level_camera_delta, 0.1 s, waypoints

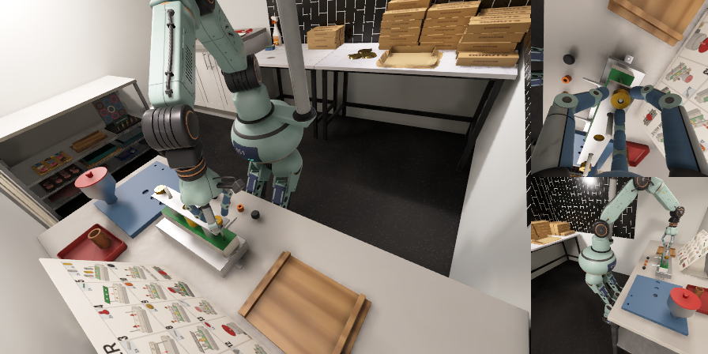R -196 432 374, 0 100 0, -69 0 -73, 36, tips 0 -26 146, 23 13 147, -22 13 147. Base. Camera 1397, -11 65 75, 99 17 0

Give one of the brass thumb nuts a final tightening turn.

R500479499500500500501t500500500i501500500m500500500 B500500500
